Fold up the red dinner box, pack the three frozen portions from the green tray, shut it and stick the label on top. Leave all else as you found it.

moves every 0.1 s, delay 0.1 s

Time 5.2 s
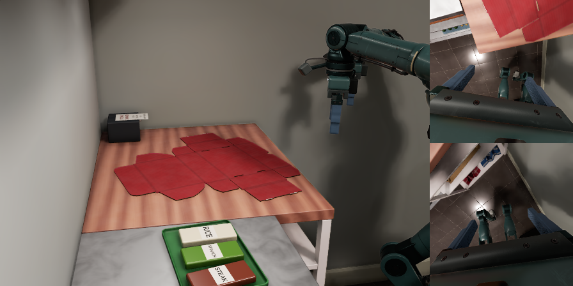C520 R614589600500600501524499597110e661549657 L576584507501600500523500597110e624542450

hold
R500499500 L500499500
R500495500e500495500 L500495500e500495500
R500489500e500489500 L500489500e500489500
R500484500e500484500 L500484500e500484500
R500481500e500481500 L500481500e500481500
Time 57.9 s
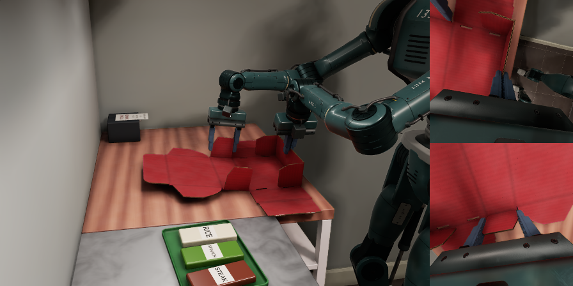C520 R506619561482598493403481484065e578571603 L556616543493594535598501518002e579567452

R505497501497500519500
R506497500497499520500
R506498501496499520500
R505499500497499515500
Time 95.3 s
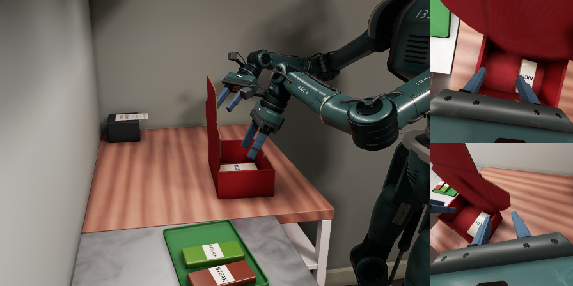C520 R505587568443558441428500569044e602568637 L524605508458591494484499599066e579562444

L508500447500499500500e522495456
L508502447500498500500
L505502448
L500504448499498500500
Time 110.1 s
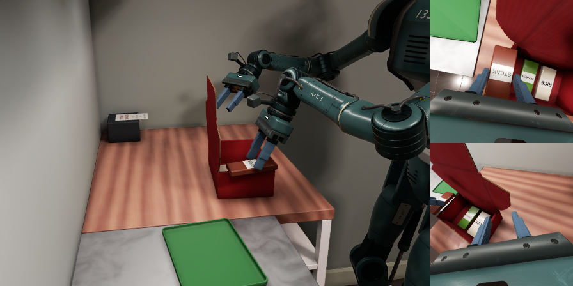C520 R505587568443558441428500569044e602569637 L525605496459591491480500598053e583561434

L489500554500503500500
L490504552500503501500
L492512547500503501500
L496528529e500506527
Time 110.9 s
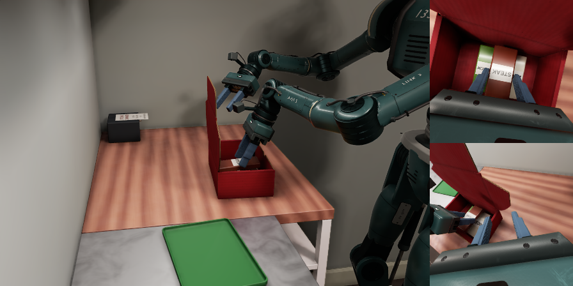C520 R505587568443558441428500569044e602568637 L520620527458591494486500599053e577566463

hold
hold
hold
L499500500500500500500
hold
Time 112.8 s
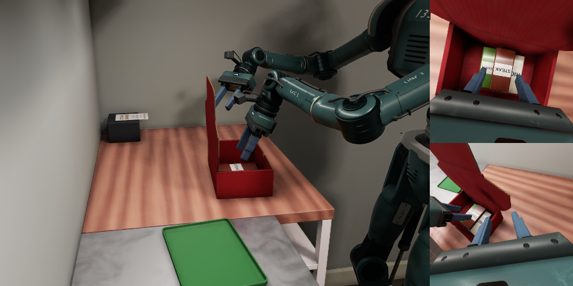C520 R504586568450559437421500562044e599567635 L521609524458591497491499600063e576563458

R494496501501489499500 L505468456500530500500
R494497501501490499500 L505472452500532500500
R494497501501490499500 L504472453500533500500
R494497501501489499500 L499474456500533501500
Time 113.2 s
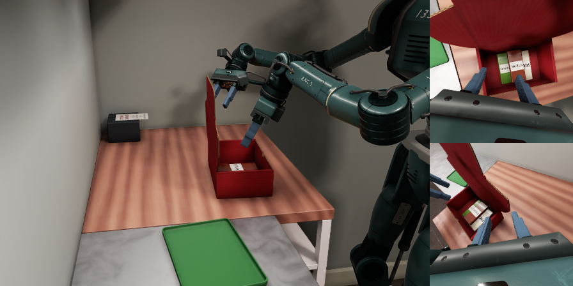C520 R501585569461561431413500549044e593566632 L523595507461591514531499595063e580555434

R494496502501489499500 L491477460500533501500
R494497502501490499500 L480480466501534501500
R494497502501490499500 L473483471502534501500
R494497502501490498500 L468484474502533502500
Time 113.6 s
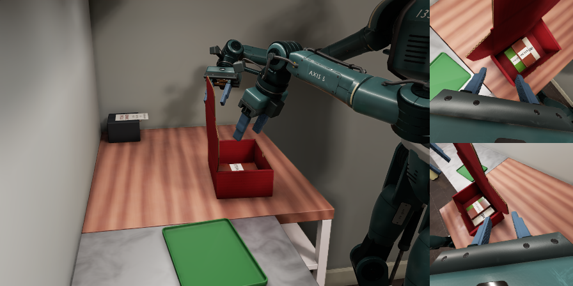C520 R499583569473562426406500535044e586563627 L520585490471590532572498570063e587548419

R495497502501490499500 L469485477502531502500
R497498501501494499500 L480491486501520501500
L493497495500508501500
R500500500
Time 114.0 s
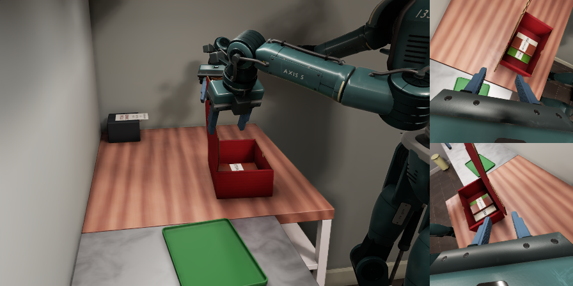C520 R497582570484563424403502522044e580559622 L508579481486588545594496535063e582544423

hold
hold
hold
hold
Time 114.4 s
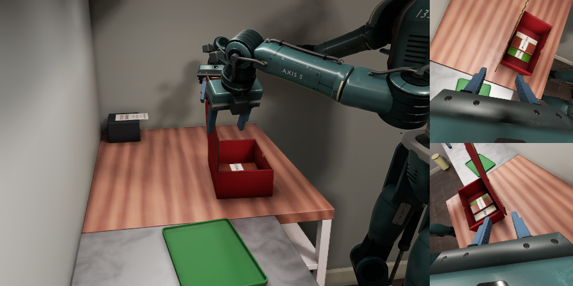C520 R497582570484564425403502522044e580559622 L508579481486588545594497534063e582544424

L500501499
hold
hold
hold
R498508491500501500488 L495508505500501500497
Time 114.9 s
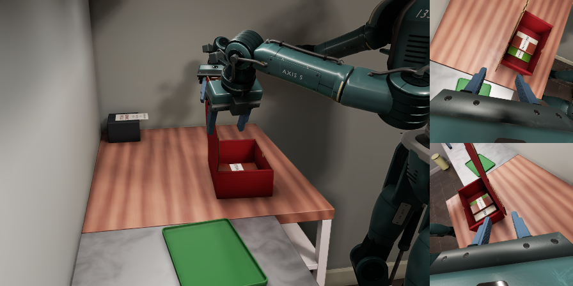C520 R497582570484564425403502522044e580559622 L508579480486588545594497534063e582544423

R495515482 L490517510500502500500
R494518480500501500500 L491521513500502500497
R495516483 L495519511
R497514484 L497517509500501501497
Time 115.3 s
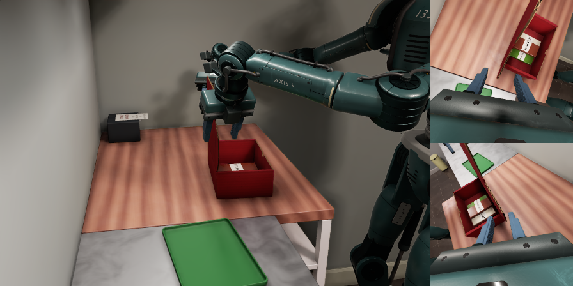C520 R495588564483564425403502524032e579561618 L505586484487588545595497532057e580546428

R497512485 L497516508
R498508491 L498511505500500500497
R499503497 L499504502
L500500500500500500497
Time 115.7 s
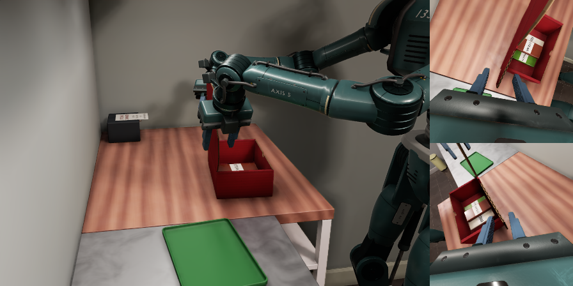C520 R494592559483564425403502524032e577563614 L504591487487588545595498532051e579549430

hold
L500500500500500500497
hold
R500499500 L500499500500500500497
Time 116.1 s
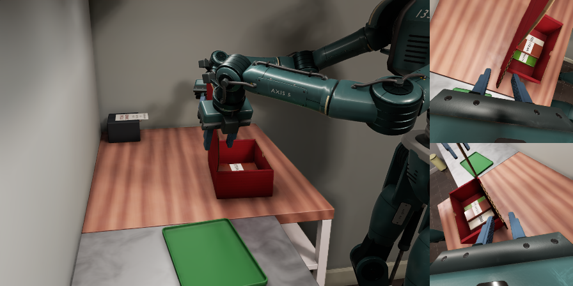C520 R494592559483564425403502524032e577563614 L504591487487588545595498532045e579549430

hold
L500500500500500500497
hold
L500500500500500500497
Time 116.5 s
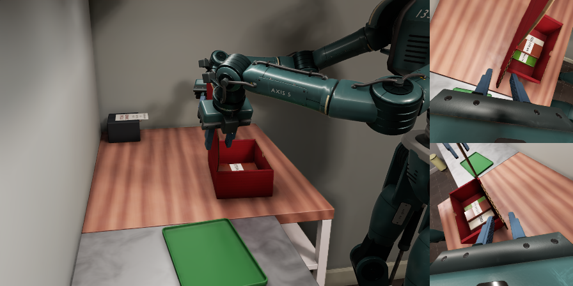C520 R494592559483564425403502524032e577563614 L504591487487588545595498532039e579549430

hold
L500500500500500500496
R500500501500500500497
L500500500500500500497
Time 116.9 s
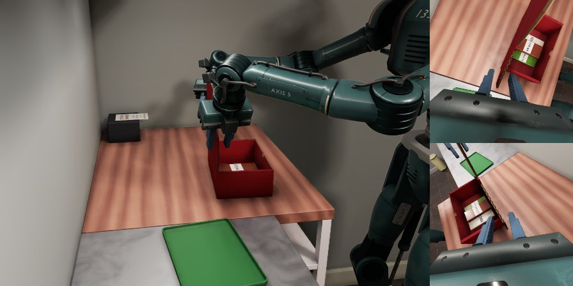C520 R494592559483564425403502524032e577563614 L504591487487588545595498532032e579549430

hold
R500500500500500500497 L500500500500500500497
hold
R500500499500500500497 L500500500500500500497
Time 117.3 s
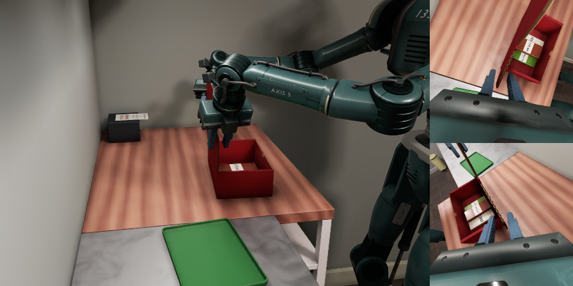C520 R494592559483564425403502524026e577563614 L504591487487588545595498532026e579549430

hold
R500500500500500500497 L500500500500500500497
hold
R500500500500500500497 L500500500500500500497
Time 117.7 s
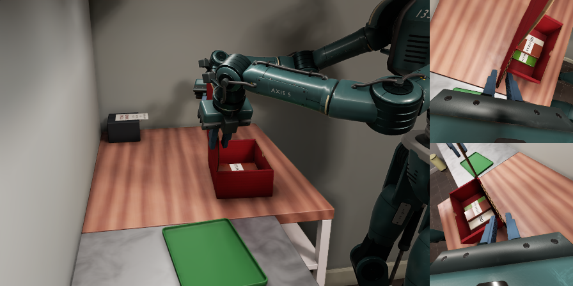C520 R494592559483564425403502524020e577563614 L504591487487588545595498532020e579549430

hold
R500500500500500500497 L500500500500500500497
hold
R500500500500500500497 L500500500500500500497
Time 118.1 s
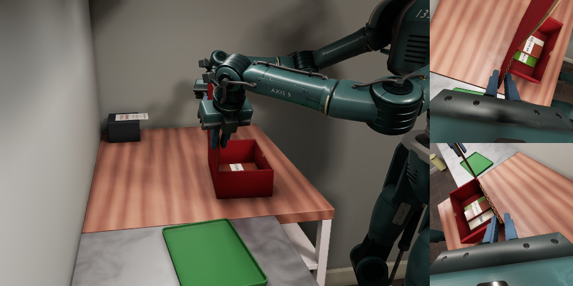C520 R494592559483564425403502524014e577563614 L504591487487588545595498532014e579549430

hold
R500500500500500500497 L500500500500500500497
hold
R499500500500500500497 L500500500500500500497
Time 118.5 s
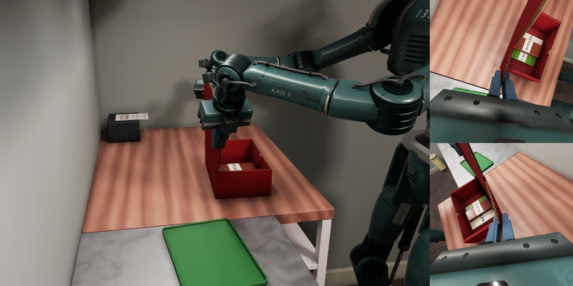C520 R494592559483564425403502523006e577563614 L504591487487588545595498531006e579549430

hold
hold
R501500501
R503500501 L501500500
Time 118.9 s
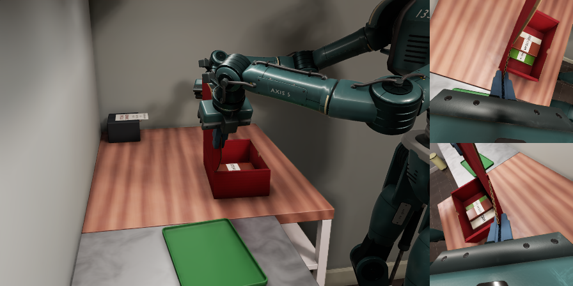C520 R494592559483564425403501523002e577563614 L504591487488588545595497531002e579549431

R504500500 L502500500
R505500499 L503500500
R505500499 L503500501
R505500498 L503500501
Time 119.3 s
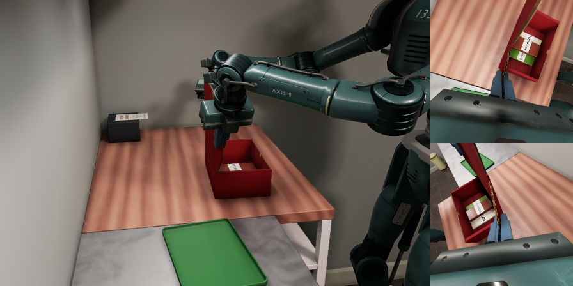C520 R495592559482564425403501523002e578564615 L505591487488588545595497531002e579549430

R504500498 L502500501
hold
L500500502
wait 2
R503500497501511499500 L503500504500488501500e505499491
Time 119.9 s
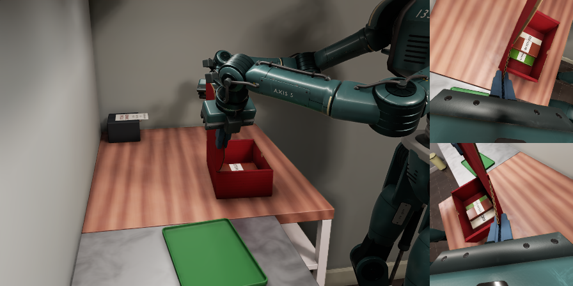C520 R496592559482564425403501524002e580565617 L506591487488588545595497532002e580550429

R506500496501522499500 L506500505500477501500
R510500495501526499500 L509500507499472501500
R509500495501526499500e521504521 L508500507500471500500
R507500494501526499500e515502515 L506500507500472500500
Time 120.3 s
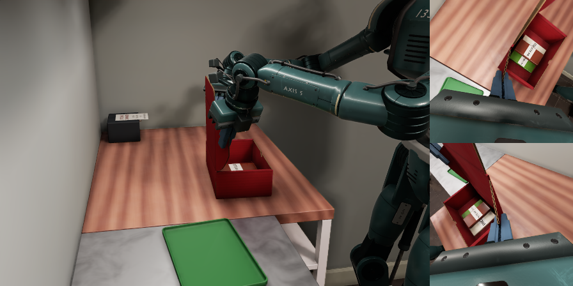C520 R498592558464564432412500547002e587568624 L508591488476589540583498555002e583550425

R507500493501526499500 L506500508500472500500
R506500492501526499500 L505500508500472500500
R505500492501526499500 L504500509500471500500
R504500492501525500500 L503500509500471500500
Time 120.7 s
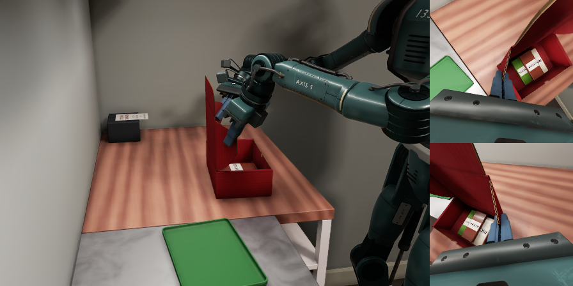C520 R501592555441564451436500577002e593571627 L511591491463589526554498584002e584551424

R504501492501525500500 L503500509500472501500
R505502493500525503500 L504501509500472502500
R506503494499524506500 L505503509500473505500
R507505495498522511500 L508505509501476509500e496508513
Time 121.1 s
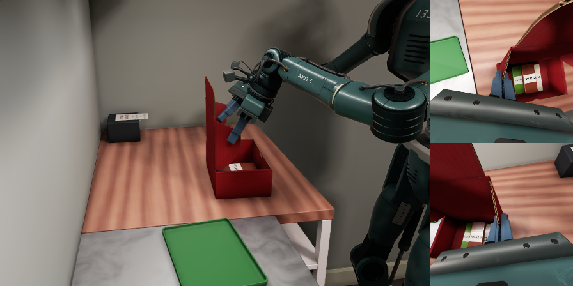C520 R503592552426563476469499595002e593579619 L512591495454588507515500599002e581553430

R508507496497519516500 L510508507501479514500
R510510499496512521500 L513511505500485520500
R510512502496506525500 L515514503500491523500
R510513503497502527500 L515517501499496525500
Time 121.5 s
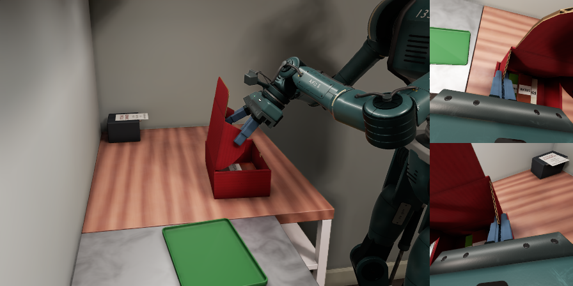C520 R507594550410544494494501600002e602589610 L516594498435576491485500599002e581558434

R509513503498501525500 L514517500498498524500e515520496
R506508502500500515500 L510512500499500515500
hold
R499500501501501501500
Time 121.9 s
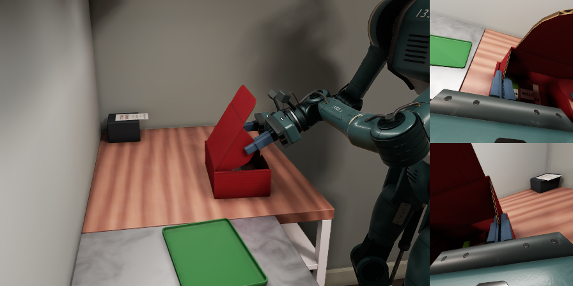C520 R511599550401513494494504600002e617596610 L522599499415550487483497599002e586566433

hold
hold
L500502499501500499540
L500502499501500499540
L500501500501500500540
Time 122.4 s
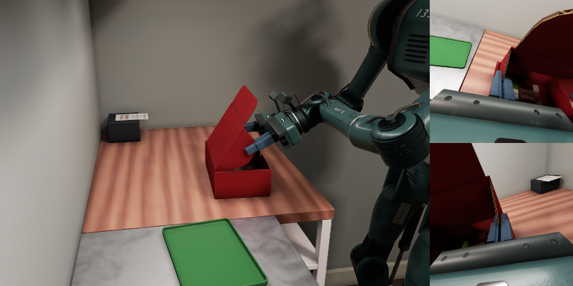C520 R511600550401512494494503600002e617596610 L522599499414550487483497599006e586566433

L500500500501500500540
L500500500500500500532
R500500500
hold
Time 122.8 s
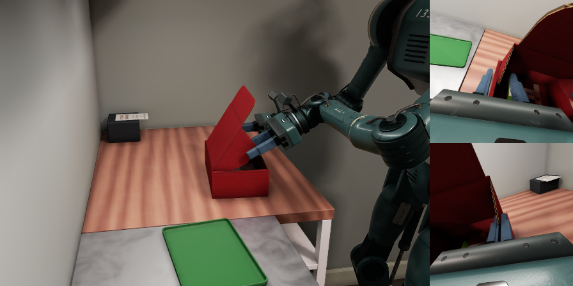C520 R511600550401513494495503600002e616596609 L522600499415550487483496598042e587567433

hold
L503498500
L515489501501500499500
L527481499503499497500
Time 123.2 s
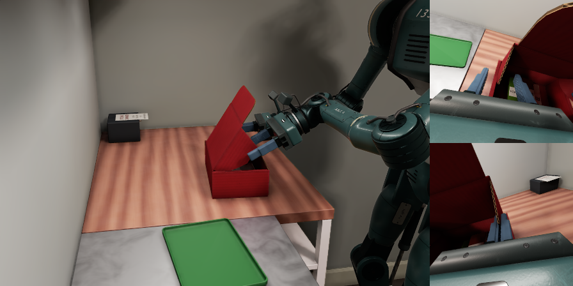C520 R511600550401513494495503600002e616596610 L522599499414550487483496598056e587567433

L523479494511493494500
L511482488519486491500e503499494
L503484485523482489500e503499494
L501484484523482489500e503500495
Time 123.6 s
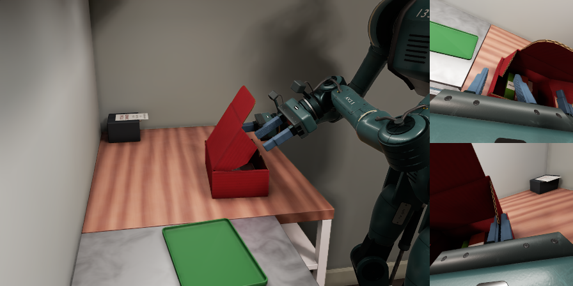C520 R511600550401513494495503600002e617596610 L531591497420559487473483595056e588566430

L501485486523481489500e503502497
L499485487523481489500
L494484490521480489500
L489484492519478489500
